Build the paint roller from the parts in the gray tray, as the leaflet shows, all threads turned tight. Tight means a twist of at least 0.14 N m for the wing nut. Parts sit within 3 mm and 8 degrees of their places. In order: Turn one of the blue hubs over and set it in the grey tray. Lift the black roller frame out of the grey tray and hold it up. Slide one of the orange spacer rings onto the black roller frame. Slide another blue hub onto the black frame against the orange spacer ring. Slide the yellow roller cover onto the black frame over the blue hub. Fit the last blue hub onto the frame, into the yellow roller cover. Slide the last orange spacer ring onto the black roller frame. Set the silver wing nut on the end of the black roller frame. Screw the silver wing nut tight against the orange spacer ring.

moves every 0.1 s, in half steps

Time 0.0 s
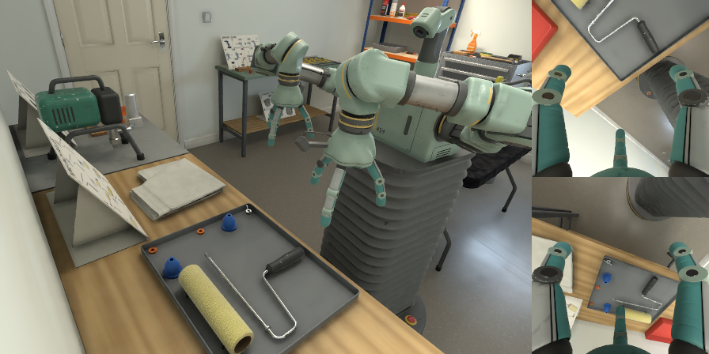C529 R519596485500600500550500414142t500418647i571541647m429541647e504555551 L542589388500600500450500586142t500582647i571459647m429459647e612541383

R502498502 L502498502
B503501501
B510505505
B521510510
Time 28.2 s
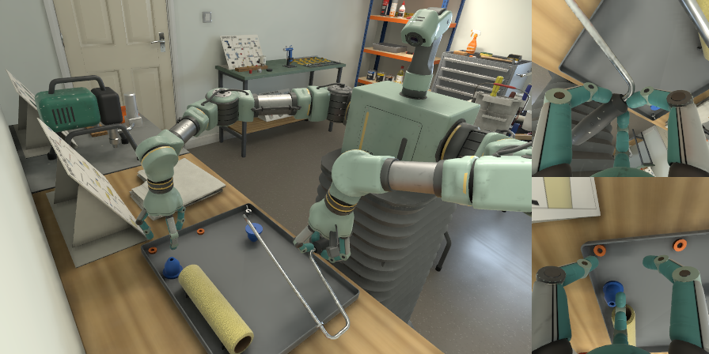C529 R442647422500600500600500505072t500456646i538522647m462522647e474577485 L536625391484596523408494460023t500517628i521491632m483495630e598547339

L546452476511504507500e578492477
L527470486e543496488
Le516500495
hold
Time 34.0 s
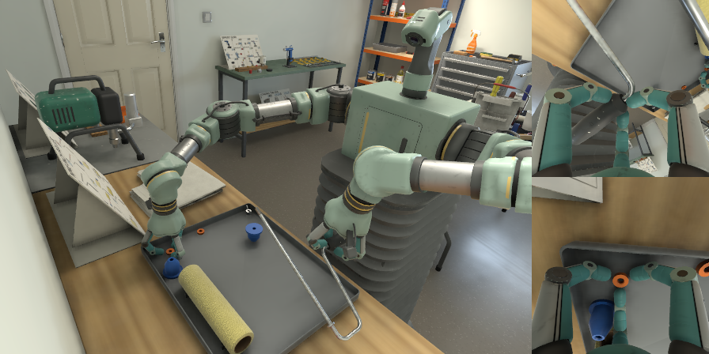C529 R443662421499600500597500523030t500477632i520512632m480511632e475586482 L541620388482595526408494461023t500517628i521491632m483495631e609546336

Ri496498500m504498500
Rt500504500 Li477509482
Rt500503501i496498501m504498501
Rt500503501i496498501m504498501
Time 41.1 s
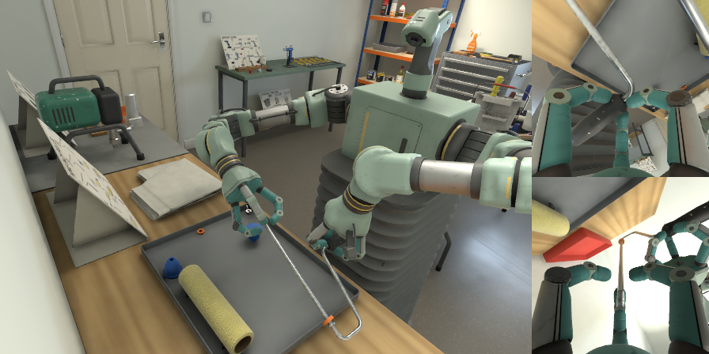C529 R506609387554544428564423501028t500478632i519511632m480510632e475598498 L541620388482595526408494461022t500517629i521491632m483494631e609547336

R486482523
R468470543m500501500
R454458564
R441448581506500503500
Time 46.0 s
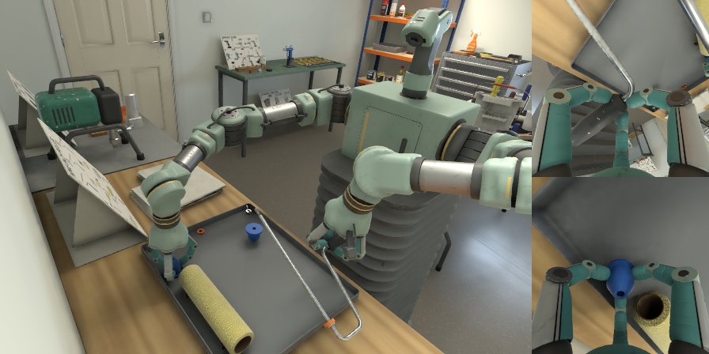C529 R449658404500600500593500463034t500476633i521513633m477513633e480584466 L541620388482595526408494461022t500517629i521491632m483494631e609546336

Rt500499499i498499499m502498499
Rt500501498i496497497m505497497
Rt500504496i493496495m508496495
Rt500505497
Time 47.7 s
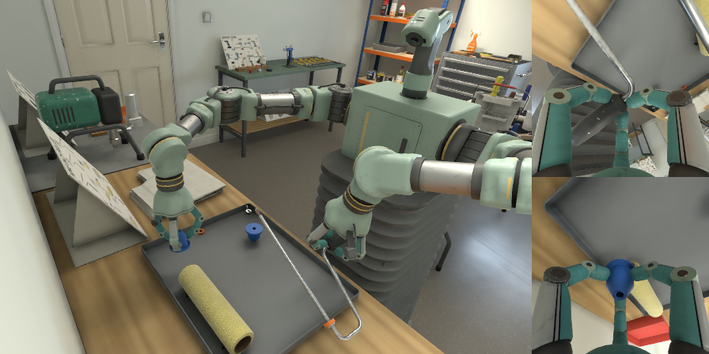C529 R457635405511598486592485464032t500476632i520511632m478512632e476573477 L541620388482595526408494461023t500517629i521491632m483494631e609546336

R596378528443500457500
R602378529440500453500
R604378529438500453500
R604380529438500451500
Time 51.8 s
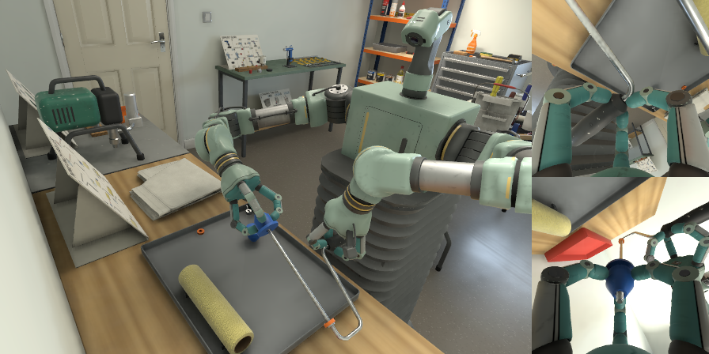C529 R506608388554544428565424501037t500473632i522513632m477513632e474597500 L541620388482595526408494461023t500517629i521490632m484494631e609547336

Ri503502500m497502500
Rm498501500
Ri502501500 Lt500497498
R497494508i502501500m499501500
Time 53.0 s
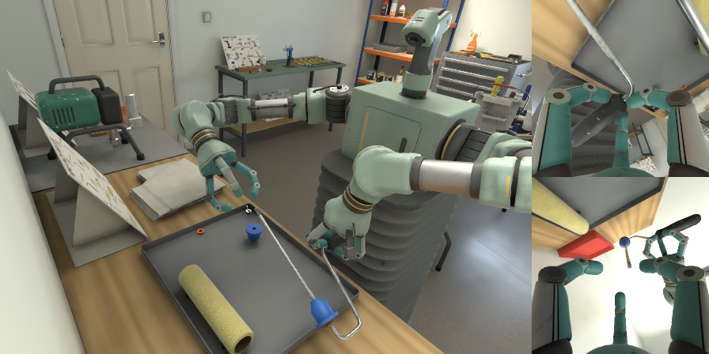C529 R489601402555552435572430504064t500462641i536520643m464520643e473589507 L541620388482595526408494461023t500517628i521490632m484494631e609547336

R403502508520460544500t500479508i515509506m485509506
R402504502520458548500t500487503i510506502m490506502 L502496500502500502500
R404506500522458550500 L502494504507500507500
R416508495522458550500 L501494512515498513500
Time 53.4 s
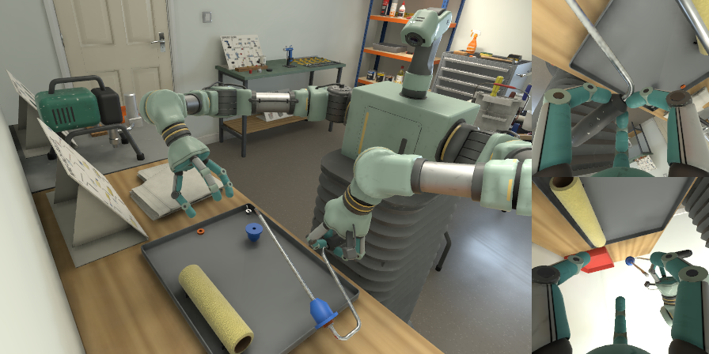C529 R476603402553569451583446513095t500444647i548528647m452528646e472576495 L541621388482594527408493461023t500517628i521490632m484494631e609547336

R437516485522458552500 L498494520526498520500
R468526471522456552500 L498494524534498527500
R500538454522456552500 L496494528541498532500
R525548440522456552500 L495494530543498536500
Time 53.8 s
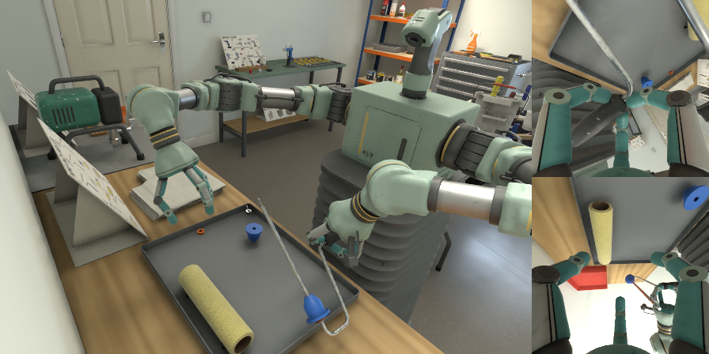C529 R468607399541586470590466528096t500444647i548528647m452528646e476566479 L540620392470586541410489459023t500517628i521490632m484494631e616555332

R540556433522458552500 L495494532545498536500
R548560430522458552500 L493494534547498538500
R550560430520458550500 L493494534547498538500
R552560430520460548500 L493494536547498538500
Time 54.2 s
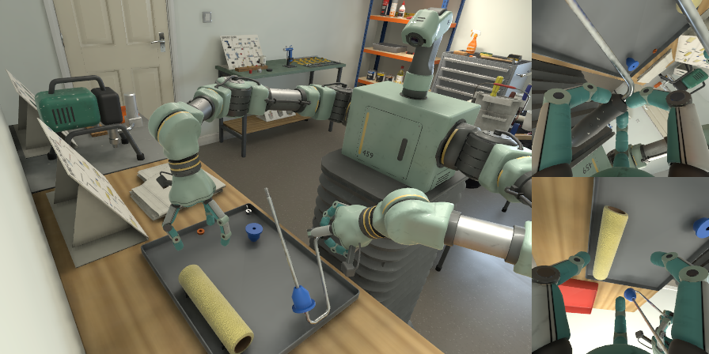C529 R473617389521597488588486545096t500444647i548528647m452528646e482563463 L538619397455566560413482455023t500517628i521490632m484494631e626570329

R550560432516462544500 L493494534545498536500
R545564438513470535500 L491496535545498536500
R539570447508480523500 L491496535547498536500
R529574462505488512500 L489496535545498536500
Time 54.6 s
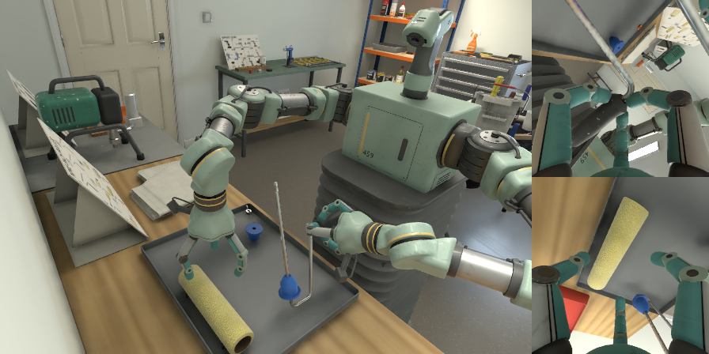C529 R480628378502600499580499560096t500444647i548528647m452528646e491565449 L536618403444537574417477448023t500517628i521490632m484494631e632586329

R518574477 L489496531539496531500
R511562491 L492496525532496527500
R504544498 L496496518521498518500
R504526502 L499496512513498511500
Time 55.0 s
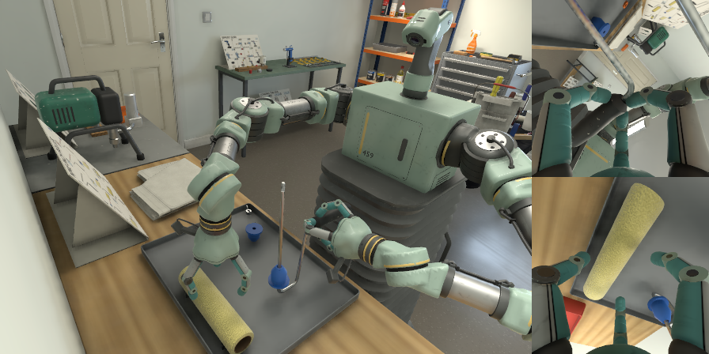C529 R482638375500600500579500562096t500444647i548528647m452528646e493571445 L535617406439516578421475443023t500517628i521490632m484494631e635603332

hold
hold
hold
hold
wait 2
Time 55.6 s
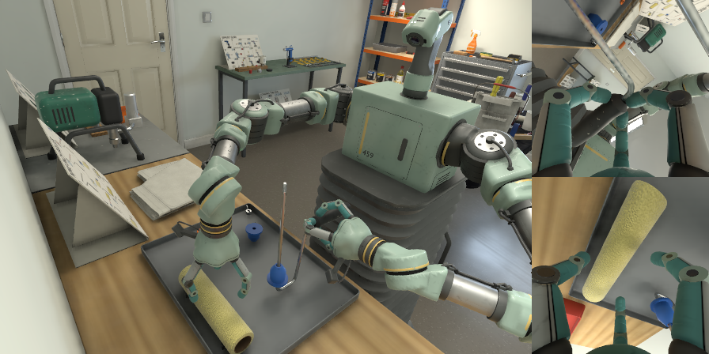C529 R482639375500600500579500562096t500444647i548528647m452528646e494572445 L535617407438513577422475442023t500517628i521490632m484494631e636606333

R501496506 L499498506
R499496506 L499498508
hold
L499496506t500498499
hold
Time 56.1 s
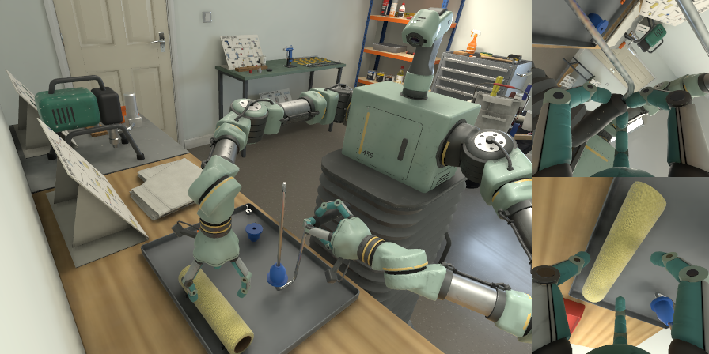C529 R481639376500600500579500562096t500444647i548528647m452528646e493572445 L535617407438514578422475442023t500517628i521490632m484494631e635606333

hold
R502510504
R502526504
R502552504
R502568504
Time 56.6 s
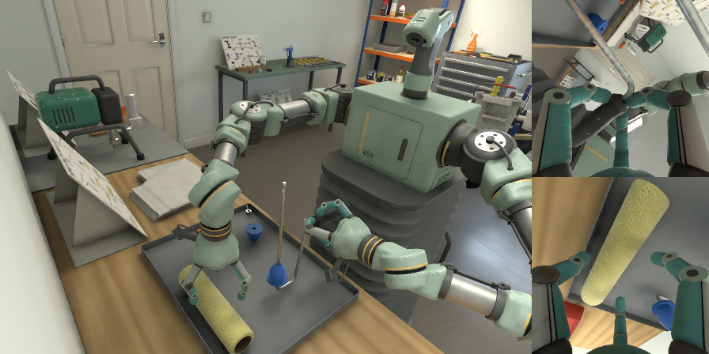C529 R481642376500600500579500562096t500444647i548528647m452528646e493574445 L535617407438514578422475442023t500517628i521490632m484494631e635606333

R502570504
R502560504
R500538504
R500520504
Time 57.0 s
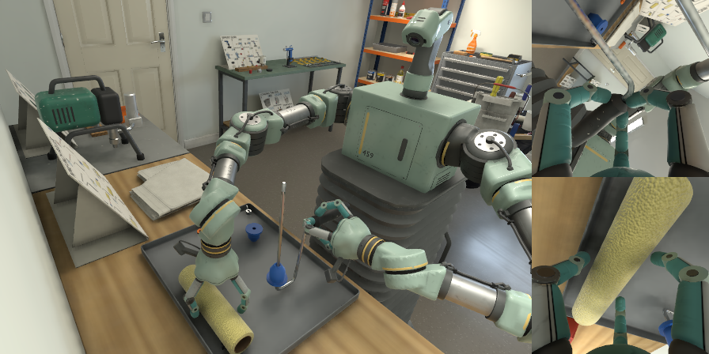C529 R481652375500600500579500562096t500444647i548528647m452528646e494580444 L534617407438514578422475442023t500517628i521490632m484494631e635606333

hold
hold
R502498504
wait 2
Rt500509500i493496500m508496500
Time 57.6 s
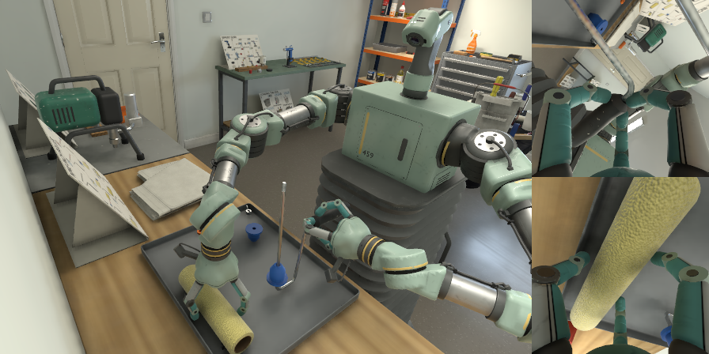C529 R481654375500600500579500562096t500444647i548528647m452528646e494581444 L535617407438514578422475442023t500517628i521490632m484494631e635606333

Rt500513499i490494500m511494500
Rt500502500i499499500m501499500
Rt500507499i489494499m511494499
Rt500520496i475485493m525485493
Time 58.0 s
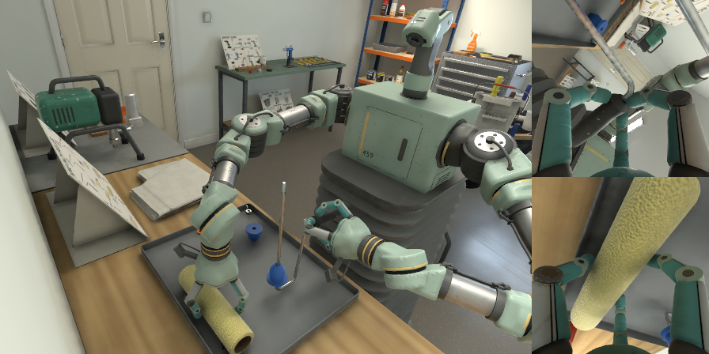C529 R481654375500600500579500562079t500452647i541524647m459524646e494581444 L534617407438514578422475442023t500517628i521490632m484494631e635606333

Rt500534490i460477483m540477483
Rt500533490i468479485m532479485
Rt500528493i485484493m515483493
Rt500523495i499486499m500486499
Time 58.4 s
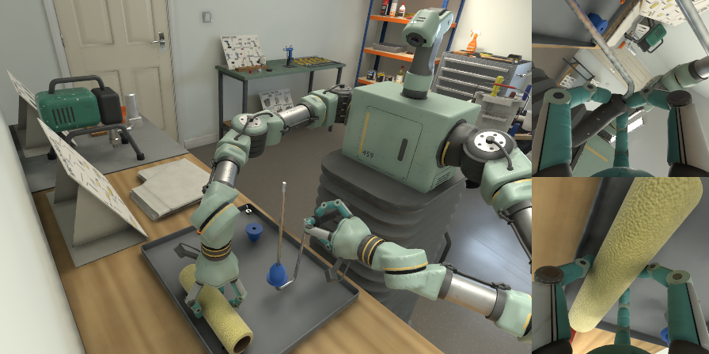C529 R481654376500600500579500562054t500454646i522520643m479520642e494581444 L535617407438514578422475442023t500517628i521490632m484494631e635606333

Rt500519496i504487500m495488500
Rt500517497i506487500m493487500
Rt500517497i507487500m492488500
Ri506487499m493487500
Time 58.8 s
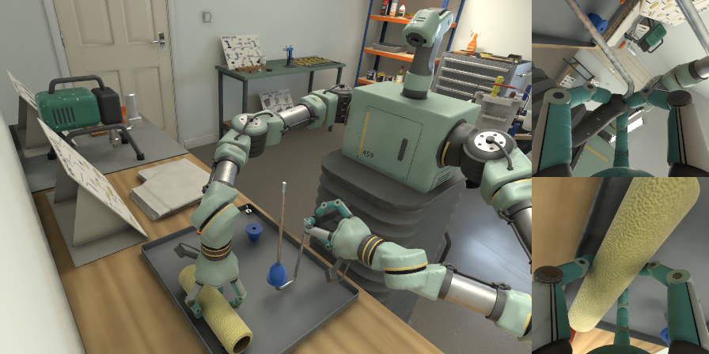C529 R481654376500600500579500562057t500452646i525519644m476518644e494581444 L535617407438514578422475442023t500517628i521490632m484494631e635606333

Rt500522495i504485498m495486499
Rt500525494i502484497m497485498
R502494504t500524495i503484498m496485498
R502488504t500523495i504484498m495485498
R502470504i505484498m494484499
R502448504
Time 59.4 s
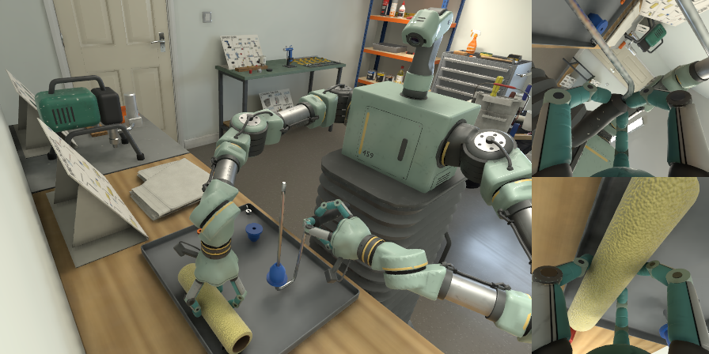C529 R481652376500600500579500562056t500451646i525517644m476517644e494580444 L534617407438514578422475442023t500517628i521490632m484494631e635606333

R504418504494500496500t500525495i504483498m495484499
R505390506485500489500t500527494i503482498m496483498 L502496504502498502500
R509368507472498480500t500528493i502482497m497482497
R513354507459498468500t500530493i501481496m498481496
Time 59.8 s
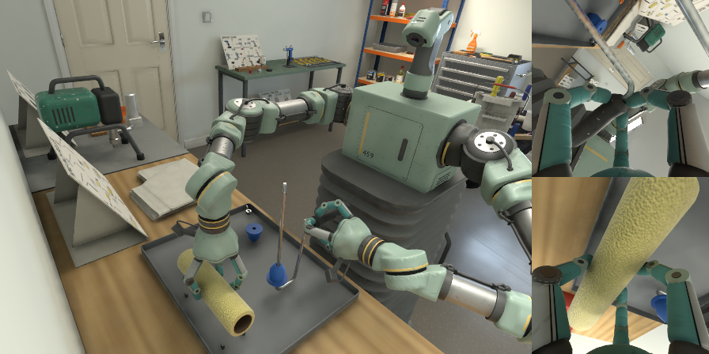C529 R482636375506599492579500562056t500450646i524517644m476516644e490573449 L535617407438512577423475442023t500517628i521490632m484494631e635607334

R515346509449498462500i500480496
R517342510444500455500t500531492m499481496
R519338510442500453500
R519338508440500453500 L502496502
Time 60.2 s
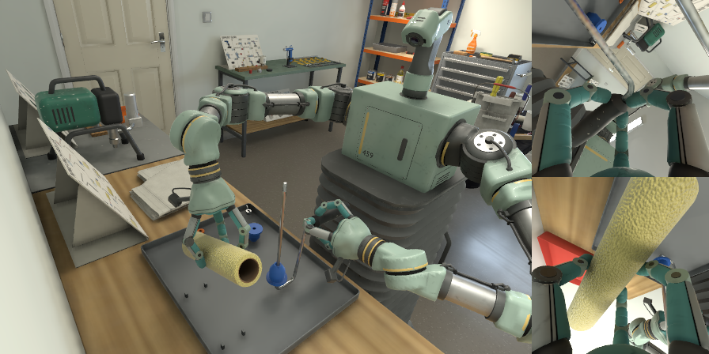C529 R485616375525591468578501562055t500450646i524516644m477516644e481569464 L534617407438512577423475441023t500517628i521490632m484494631e636607334

R521340508440498453500
R519342508440498453500
R521344508440498453500
R519344508440500453500
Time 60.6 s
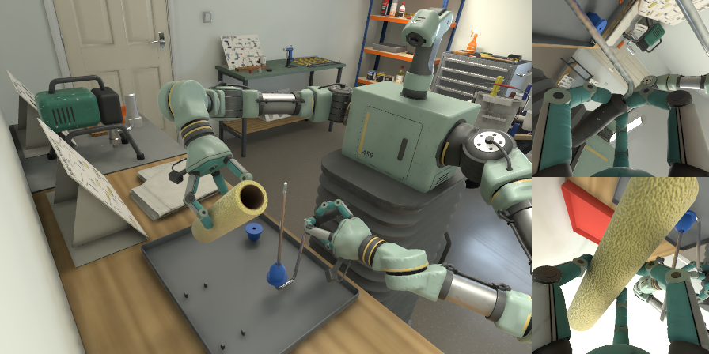C529 R489591375545568443578501563055t500450646i524516644m477516644e477571475 L535617407438512577423475441023t500517628i521490632m484494631e636607334

R519344508440500453500e492550525 Le498502500
R522344506440500453500
R527350510442500455500
R537362515444500455500
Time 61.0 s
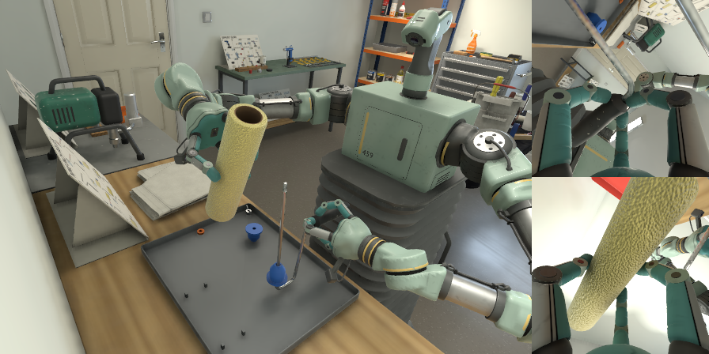C529 R493564375559530425578502562055t500450646i524516644m477516644e475579479 L535617407438512577423475441023t500517628i521490632m484494631e636607334

R554384531449498462500
R576412551461498469500
R595438568472500480500
R606458579
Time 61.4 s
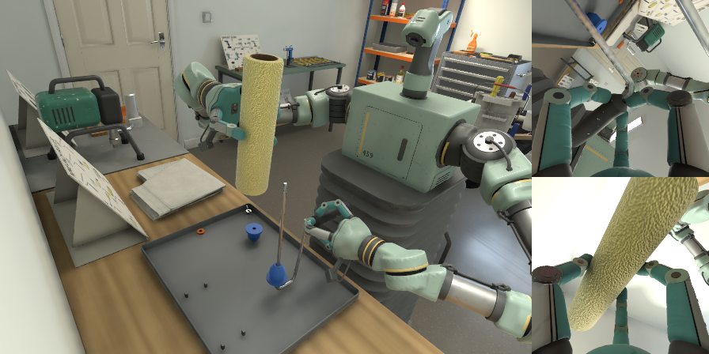C529 R504550382561505421579502562055t500450646i524516644m477516644e475588483 L535617407438512577423475441023t500517628i521490632m484494631e636607334

R600470575493500493500
R579480561
R555488541
hold
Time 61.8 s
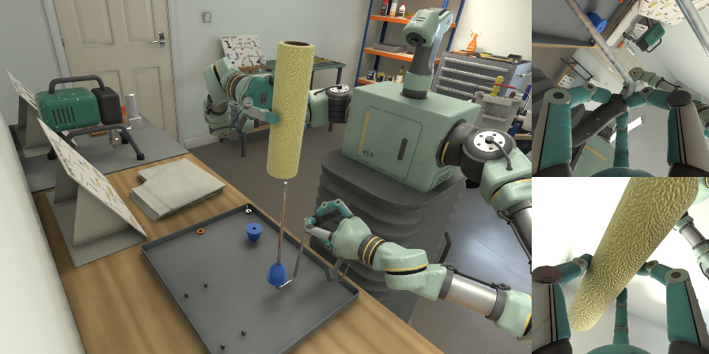C529 R516547390561502421579502561055t500450646i524516644m477516644e474590491 L535617407438512577423475441023t500517628i521490632m484494631e636607334

hold
hold
hold
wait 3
R504498500 L502496500
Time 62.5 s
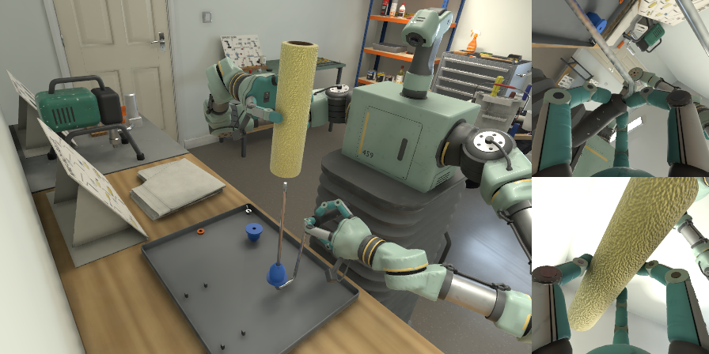C529 R517547391562502421579502562055t500450646i524516644m477516644e474590491 L535617407438512577423475441023t500517628i521490632m484494631e636607334

hold
hold
hold
hold
R502504504
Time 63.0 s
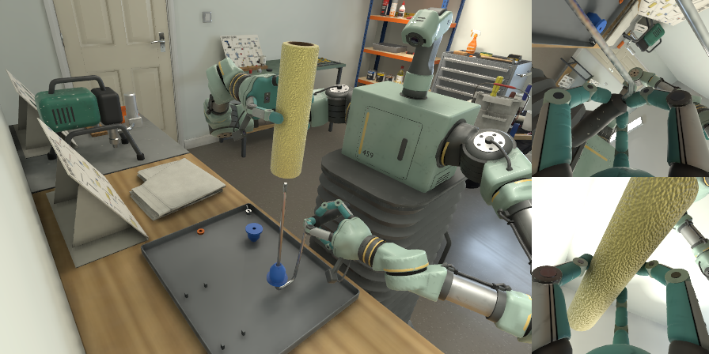C529 R517547391562502421579502562055t500450646i524516644m477516644e474590491 L535617407438512577423475441023t500517628i521490632m484494631e636607334

R501514506 L502494502
R501530506498500498500 L502486502
R501544506 L502474502
R501550506498500496500 L502454502
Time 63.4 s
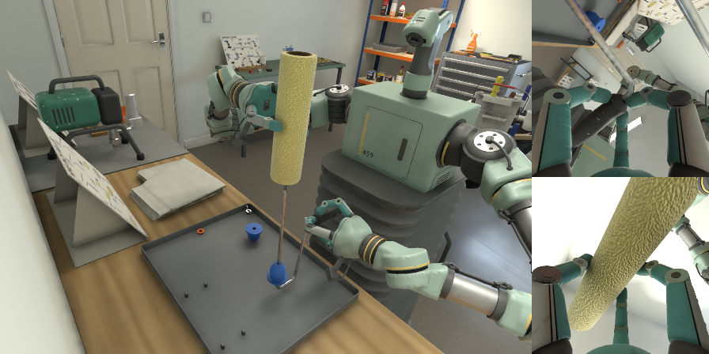C529 R517552391562501421579502562055t500450646i524516644m477516644e474593492 L535615407437512577423475441023t500517628i521490632m484494631e636607333

R501552506 L502434502
R504550504 L502416504
R502548504 L502406502
R502548502 L502400502
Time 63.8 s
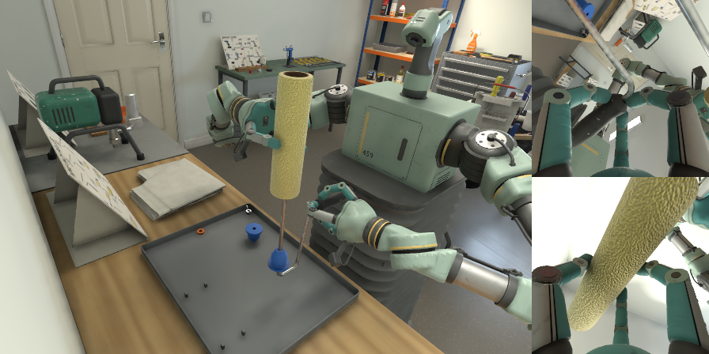C529 R517560391562500421579501562055t500450646i524516644m477516644e475600495 L535604407438512577423475441023t500517628i521490632m484494631e635599331

R502548502 L502398502e489430485
R504548502t500532491m498481497 L502398504e489430487
R504550502 L502404504e487432491
R502550504 L502420504
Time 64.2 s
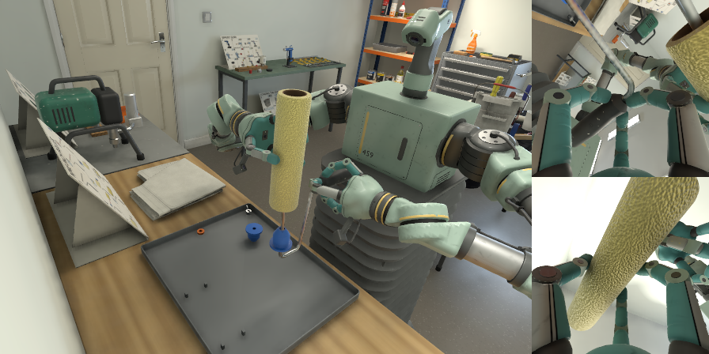C529 R517568391562500421579501562055t500450646i524516644m477516644e477605497 L535589407438512577423475441023t500517628i521490632m484494631e634588329

R502554502 L502438502
R502556502 L502460502
R502556502
R502550502
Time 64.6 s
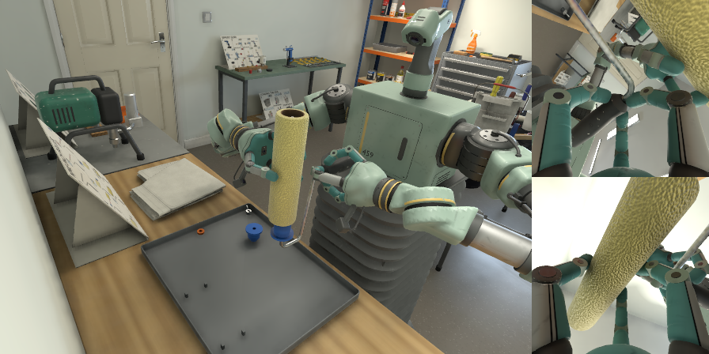C529 R517577391562500421579501562055t500450646i524516644m477516644e479610499 L535583407438512577423475441023t500517628i521490632m484494631e633583329

R502544502
R502532502
R502524502
hold
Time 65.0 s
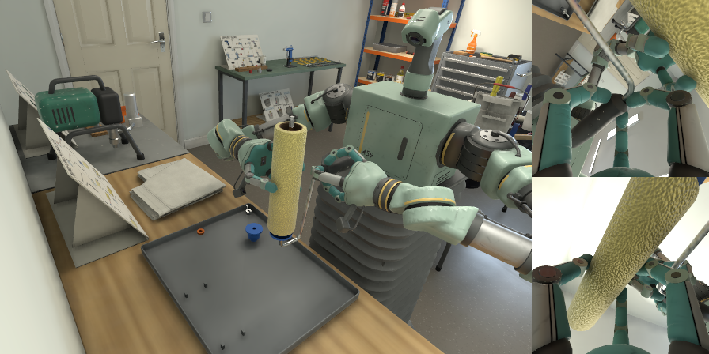C529 R517582391562500421579501562055t500450646i524516644m476516644e480614500 L535583407438512577423475441023t500517629i521490632m484494631e633583329

hold
hold
hold
Rt500525495i498487498m500488498
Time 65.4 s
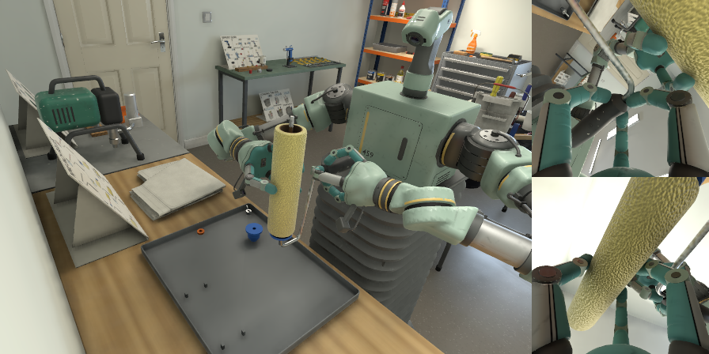C529 R517583391562500421579501562055t500450646i524516644m477516644e480615500 L535583407438512577423475441023t500517629i521490632m484494631e633583329

Rt500509499i499496499m500496499
Rt500499500i501500501m499500501
Rt500498500i502500501m498500501
Rt500497500i504501501m497501501
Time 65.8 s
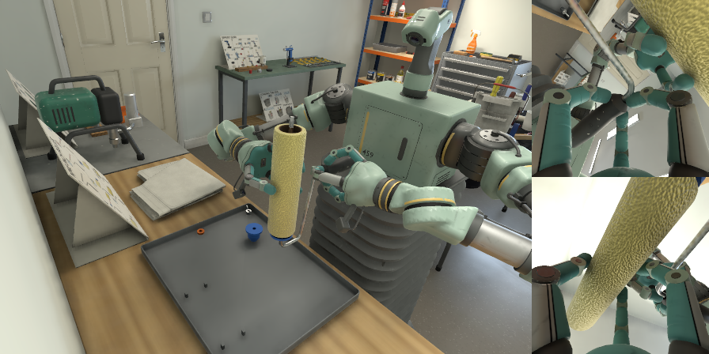C529 R517583391562500421579501562059t500447646i525518645m476518645e480615500 L535583407438512577423475441023t500517628i521490632m484494631e633583329

Rt500497500i504501501m495501501
Rt500496500i516506502m484506502
Rt500498500i517507501m484507501
Rt500501500m486506500
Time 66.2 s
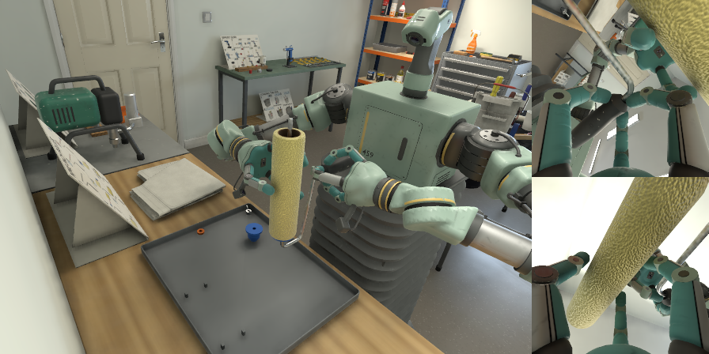C529 R517583391562500421579501562082t500444646i540524647m461523647e480615500 L535583407438512577423475441023t500517628i521490631m484494631e633583329

Rt500503501i507503500m492504500
Ri504502500m495502500
hold
R502498504t500501500m498501500
R493496513
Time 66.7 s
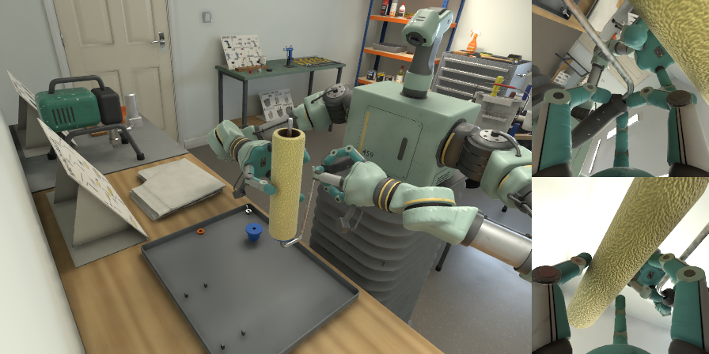C529 R517583391562500421579501562088t500447647i545526647m455526647e480615500 L535583407438512577423476441023t500517628i521490631m484494631e633583329

R484492527
R466490549500500502500
R452490568504500504500t500504500i497498500m504498500
R447502586511500511500t500512497i490494496m510494496 L502498504
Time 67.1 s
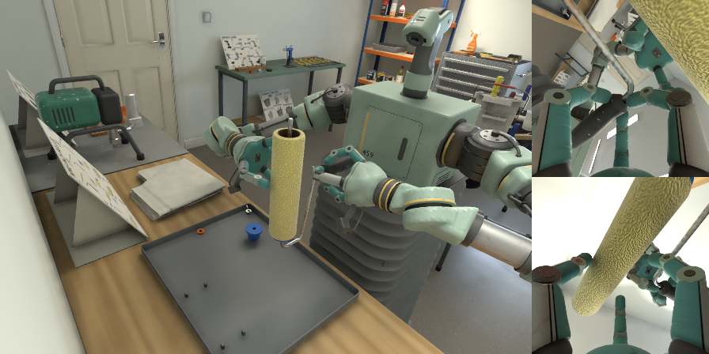C529 R513582397562501421579501562088t500448647i545526647m455526647e480614506 L535583407438512577423476441023t500517628i521490631m484494631e633583329

R450516596523500518500t500512495i490494495m510494495 L502504504
R459540601538500529500t500511493i491494493m509495493 L502518504
R469558600549500538500t500509498i489494498m511494498 L502534502
R477572600556500545500t500501499i498499497m502499497 L502552502
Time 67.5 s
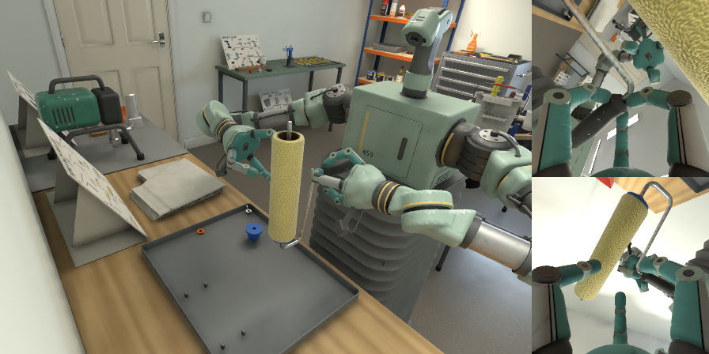C529 R506587411560521423579501562057t500463641i532518641m468518640e478605520 L535585407438512577423476441023t500517628i521490631m484494631e633585329

R482580599560500547500t500503499i496498499m504497499 L500566500
R482582599562500549500t500511496i487492494m513492494 L500576500
R482584595564500550500t500500498i502501500m498501500 L502580500
R485588587564500550500t500502498i496498497m504498497 L502582500
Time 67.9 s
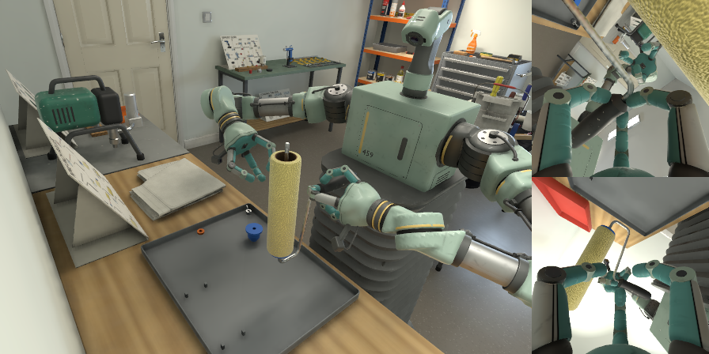C529 R502601426550557435578501562040t500470638i523514638m476513637e477592530 L534597407437512577423475441023t500517628i521490631m484494631e634593330

R488594575564500550500t500493500i509505501m492505501 L502582500
R493604554562500549500 L502582500
R497614532562500549500 L502580500
R503622512562500549500t500499499 L502574500
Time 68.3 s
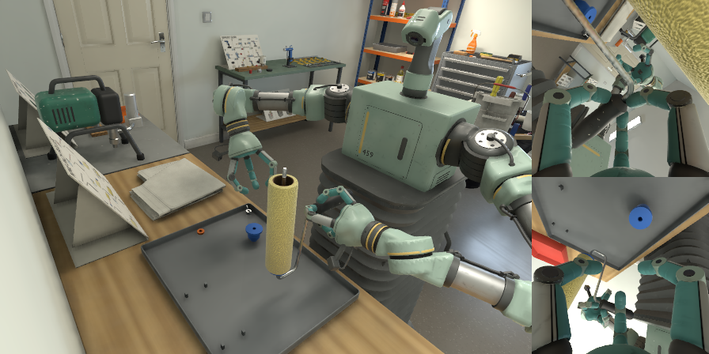C529 R500618437532586460578500562056t500463638i531518638m469518638e475585528 L534610407438512577423475441023t500517628i521490631m484494631e635602332

R504626502562500549500 L502564500
R504618496556500547500 L502550500
R504604496551500542500t500500501 L504534502
R504576498537500533500t500499501 L502520502
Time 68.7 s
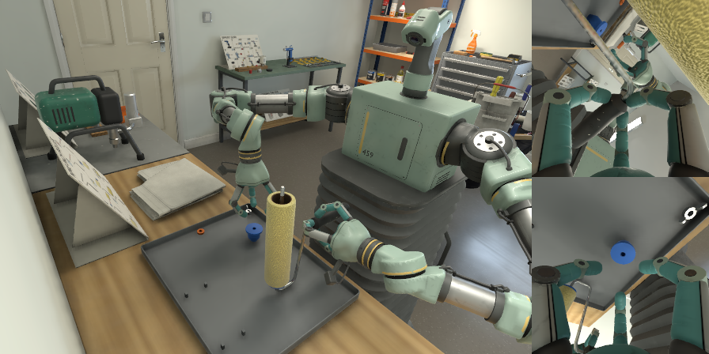C529 R500637437510599489578499562057t500464638i532518639m469518638e472584510 L534619407438512577423475441023t500517628i521490631m484494631e636608334

R504550500524500522500
R502526500513500513500 L502502502
hold
hold
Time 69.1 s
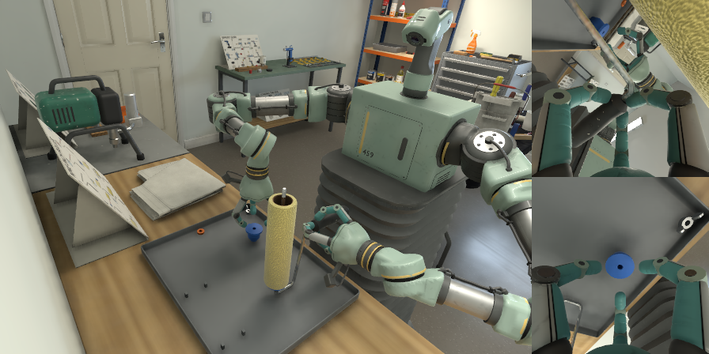C529 R500644437500600500578500562058t500463638i532518639m469518638e472584502 L534620407438512577423475441023t500517628i521490631m484494631e636609335

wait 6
Li476507484
hold
hold
R500510502
R500524502
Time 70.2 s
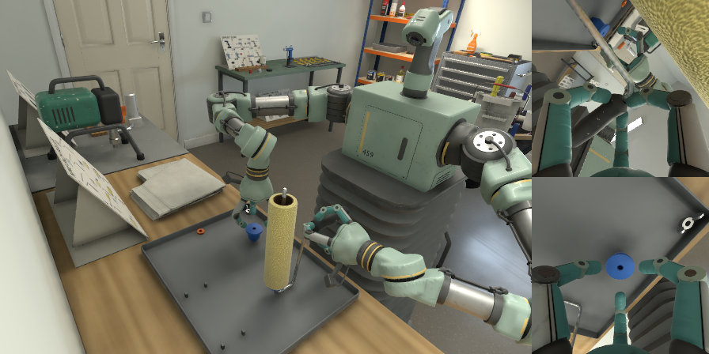C529 R500644437500600500578500562058t500463638i532518639m469518638e472584501 L534620407437512577423475441023t500517628i521490631m484494631e636609335

R500540502
R500550502 Lt500498500
R500544502
R502532502
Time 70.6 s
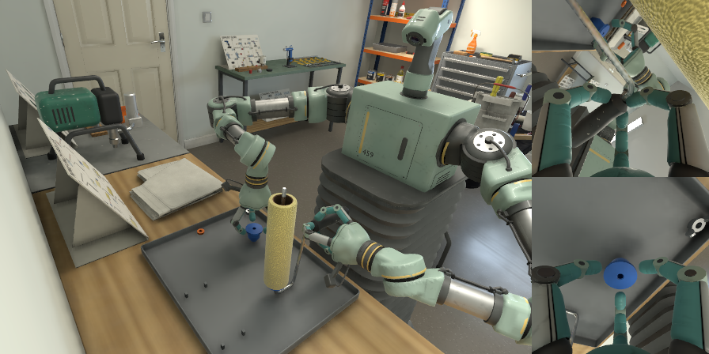C529 R500651437500600500578500562058t500463638i532518639m469518638e473589502 L534620407437512577423475441023t500517629i521490631m484494631e636609335

hold
hold
hold
Lm519501487
hold
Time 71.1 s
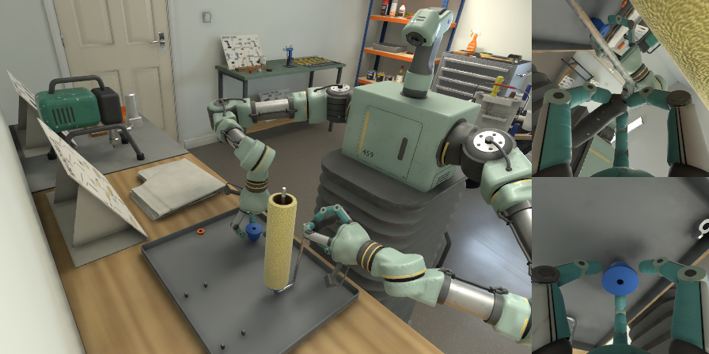C529 R500653438500600500578500562058t500463638i532518639m469518638e473590502 L534620407437512577423475441023t500517629i521490631m484494631e636609334

hold
Rt500505496i496498494m504498494
Rt500506494
Ri496498496m504498496
Rt500501498i496497499m504498499
